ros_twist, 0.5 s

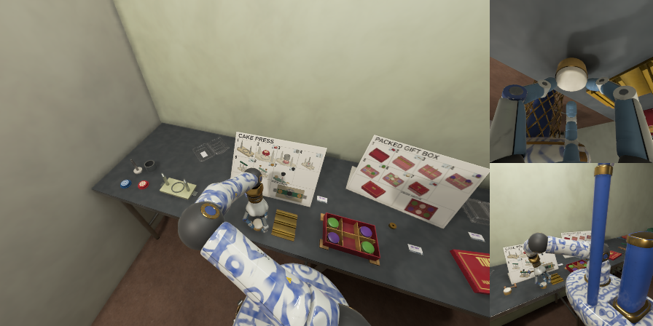R 366 220 41, -25 -25 -94, 29 -94 17, 45, tips 0 -33 147, 27 18 147, -22 13 145. Base. Camera 16 176 813, 65 21 -73, 31 -95 0

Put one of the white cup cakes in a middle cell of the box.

twist: {linear: {x: -0.001, y: -0.001, z: 0.028}, angular: {x: 0.00, y: 0.00, z: 0.00}}
gripper: {position: 0.029}
thumb: {thumb_x: 0.000, thumb_y: 0.000, thumb_z: 0.000}
index: {index_x: 0.000, index_y: 0.000, index_z: 0.000}
middle: {middle_x: 0.000, middle_y: 0.000, middle_z: 0.000}
cmd_vel: {linear: {x: 0.000, y: 0.000}, angular: {z: 0.000}}
